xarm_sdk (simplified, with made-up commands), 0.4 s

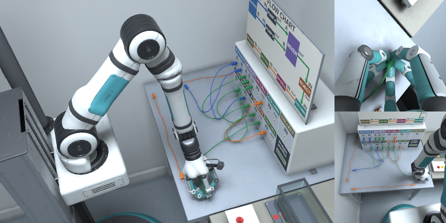R 406 -127 22, 5 -50 -87, -97 17 -15, 11, tips 0 -14 144, 14 -5 144, 8 10 143, -8 11 143, -13 -5 143. Camera 163 -771 1170, 16 68 -72, 94 -33 -10
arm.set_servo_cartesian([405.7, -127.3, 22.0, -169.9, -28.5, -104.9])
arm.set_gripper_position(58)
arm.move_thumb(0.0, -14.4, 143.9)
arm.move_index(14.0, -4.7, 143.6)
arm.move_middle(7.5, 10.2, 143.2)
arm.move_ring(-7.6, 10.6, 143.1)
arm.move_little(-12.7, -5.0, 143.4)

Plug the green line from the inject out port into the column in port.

arm.set_servo_cartesian([405.8, -126.9, 41.5, -168.0, -32.5, -105.9])
arm.set_gripper_position(0)
arm.move_thumb(0.0, -13.2, 143.2)
arm.move_index(10.5, -3.7, 141.6)
arm.move_middle(4.5, 7.2, 141.2)
arm.move_ring(-5.9, 7.7, 141.5)
arm.move_little(-8.6, -3.3, 141.7)
